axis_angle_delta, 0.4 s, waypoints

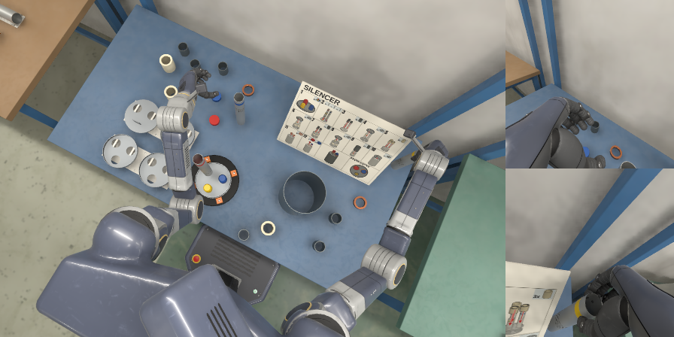R 701 -393 226, 1 2 -100, 87 -49 0, 28, tips 15 27 124, 21 70 126, 4 70 125, -12 64 122, -28 66 109. L 550 321 336, 53 -37 -77, -57 -82 0, 49, tips 15 -15 124, 21 -79 125, 4 -79 125, -13 -79 121, -28 -81 109. Base. Camera 221 5 1260, 16 8 -98, 47 -88 1

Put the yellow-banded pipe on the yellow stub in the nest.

right position: -0.3 0.6 9.4; rotation: 0.20 0.88 0.43 0.1; gripper: 1.4; thumb: 0.2 2.5 -0.8; index: -0.1 -1.7 -0.5; middle: 0.0 -0.8 -0.3; ring: 0.0 0.0 0.0; little: 0.0 0.0 0.0
left position: 0.0 0.0 0.0; rotation: -0.92 -0.36 0.11 0.1; thumb: 0.0 0.0 0.0; ring: 0.0 0.0 0.0; little: 0.0 0.0 0.0
base: 0.0 0.0 0.0
